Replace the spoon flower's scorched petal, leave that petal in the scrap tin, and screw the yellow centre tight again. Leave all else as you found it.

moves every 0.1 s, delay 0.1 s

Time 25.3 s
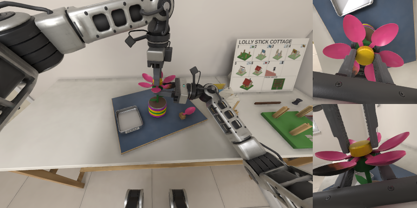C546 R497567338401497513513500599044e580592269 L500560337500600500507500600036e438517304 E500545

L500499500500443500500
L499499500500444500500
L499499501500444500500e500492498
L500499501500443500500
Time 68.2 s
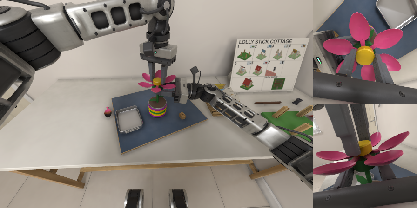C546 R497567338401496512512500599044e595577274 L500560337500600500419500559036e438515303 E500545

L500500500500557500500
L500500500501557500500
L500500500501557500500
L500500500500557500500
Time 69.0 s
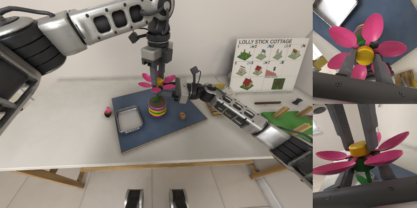C546 R497567338401496512512500599044e595577274 L500560337500600500566500575036e438519304 E500545

L500500500500556500500
L500500500500557500500
L500500500500557500500
L500500500500557500500
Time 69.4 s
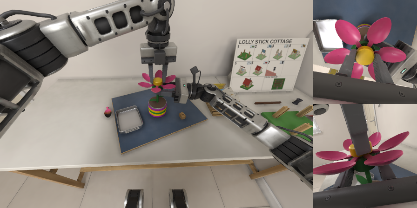C546 R497567338401496512512500599044e595577274 L500560337500600500600500502036e438520304 E500545

L500500500500557500500
L500500500500557500500
L500500500500544500500
L500500500500522500500
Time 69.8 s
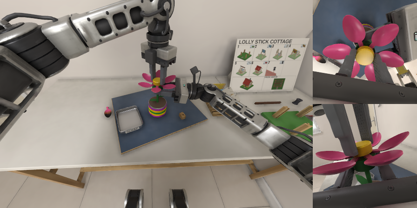C546 R497567338401496512512500599044e595577274 L500560337500600500570500428036e438521304 E500545

hold
L500500500500501500500
hold
hold
L500500500500477500511
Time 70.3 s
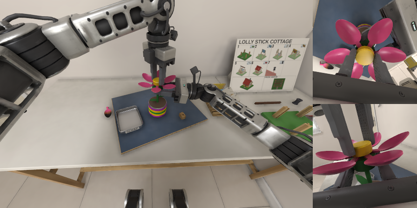C546 R497567338401496512512500599044e595577274 L500560337500600500561500421036e438521304 E500545

L500500500500454500500
L500500500500444500500
L500500500500443500500
L500500500500443500500
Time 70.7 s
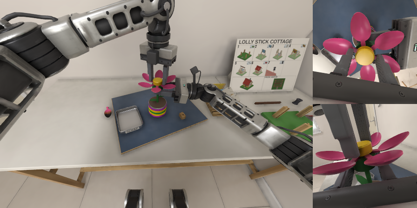C546 R497567338401496512512500599044e595577274 L500560337500600500593500463047e438521304 E500545

L500500500500443500500e499495499
L500500500500443499500
L500500500501443499500
L500500499500443500500
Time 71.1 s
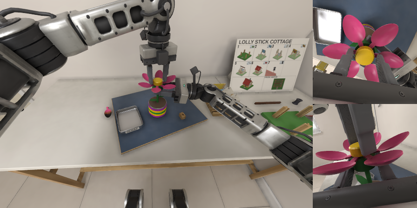C546 R497567338401496512512500599044e595577274 L500560337500600500590500544047e438519304 E500545

L500500500500443500500
L500499500500443500500
L500499500500444500500
L500500500500444500500
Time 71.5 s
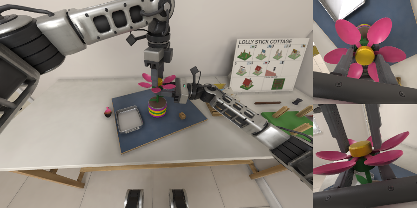C546 R497567338401496512512500599044e595577274 L500560337500600500528500596047e438518304 E500545

L500501500500443499500
L500500500500443499500
L500499500500443500500
L500499500500443500500
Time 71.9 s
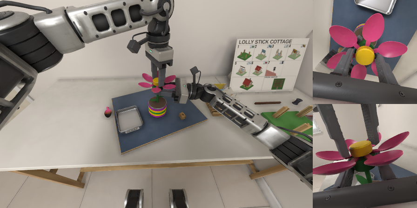C546 R497567338401496512512500599044e595577274 L500560337500600500448500585047e437517304 E500545

L500500500500443500500e500492498
L500500500500443500500
L500500500500444500500
L500500500500444500500
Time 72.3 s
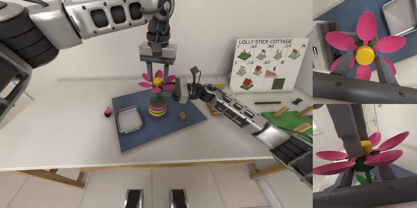C546 R497567338401496512512500599044e595577274 L500560337500600500402500519047e438514303 E500545

L500500500500443500500
L500499500500443500500
L500499500500443499500
L500500500500443500500
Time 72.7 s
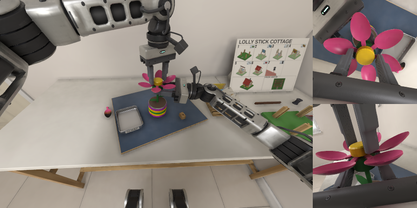C546 R497567338401496512512500599044e595577274 L501559337500600500420500440047e438512302 E500545

L500500500500443500500
L500500499500444500500
L500500499500447500500
L500500500500466500500
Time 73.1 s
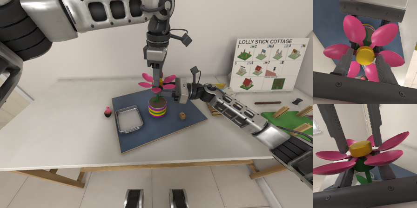C546 R497567338401496512512500599044e595577274 L500559337500600500490500400047e438509302 E500545

hold
hold
L500500500500500500500
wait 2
L500500500500500500460
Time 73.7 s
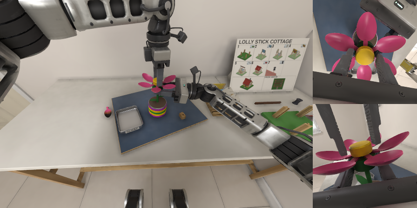C546 R497567338401496512512500599044e595577274 L501559337500600500521500402047e438508301 E500545

L500500500500500500460
L500500500500500500464
hold
L500500500500504500500
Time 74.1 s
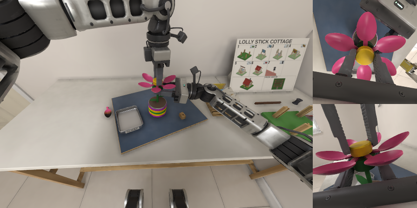C546 R497567338401496512512500599044e595577274 L501559337500600500521500402036e438508301 E500545

L500500500500523500500
L500500500500544500500
L500500500500555500500
L500500500500557500500
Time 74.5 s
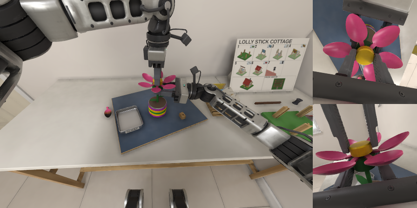C546 R497567338401496512512500599044e595577274 L501559337500600500478500403036e438510302 E500545

L500500500500557500500
L500500500500556500500
L500500500500556500500
L500500500500557500500
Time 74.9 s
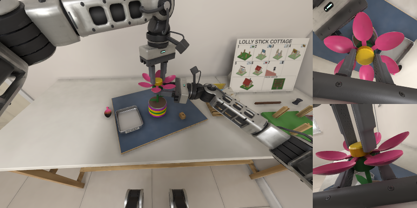C546 R497567338401496512512500599044e595577274 L501559337500600500413500451036e437512302 E500545

L500500500500557500500
L500500500500557500500
L500500500500557500500
L500500500500557500500
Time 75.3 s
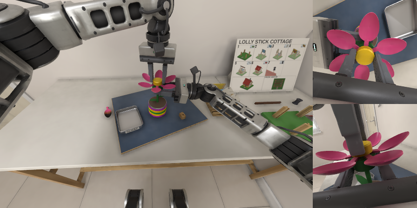C546 R497567338401496512512500599044e595577274 L500559337500600500405500531036e437515303 E500545

L500500500500557500500
L500500500501557500500
L500500500501557500500
L500500500501556500500
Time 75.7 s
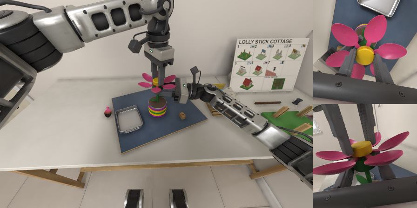C546 R497567338401496512512500599044e595577274 L500560337500600500459500591036e437517304 E500545

L500500500500556501500
L501500500500557501500
L501500500500557500500
L500500500500557500500
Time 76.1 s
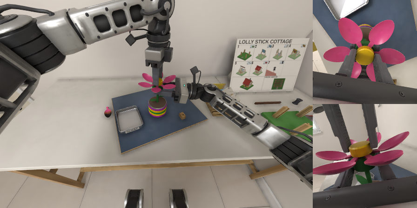C546 R497567338401496512512500599044e595577274 L500560337499600500530500595036e438518304 E500545

L500500500500557500500
L500500500500557500500
L500500500500557500500
L500500500500557500500
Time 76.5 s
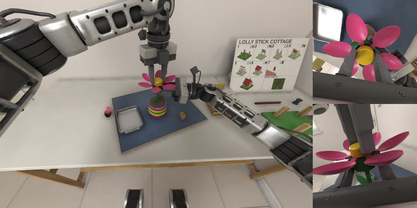C546 R497567338401496512512500599044e595577274 L500560337500600500595500532036e438519304 E500545

L500500500500557500500
L500500500500557500500
L500500500500557500500
L500501500500553500500
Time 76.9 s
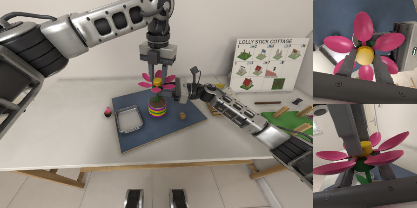C546 R497567338401496512512500599044e595577274 L500560337500600500587500451036e438520304 E500545

L500500500500533500500
L500500500500513500500
hold
hold
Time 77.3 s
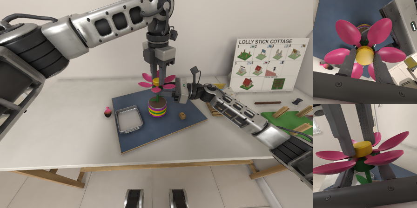C546 R497567338401496512512500599044e595577274 L500560337500600500561500421036e438521304 E500545

L500500500500476500511
L500500500500453500500
L500500500500444500500
L500500500500444500500
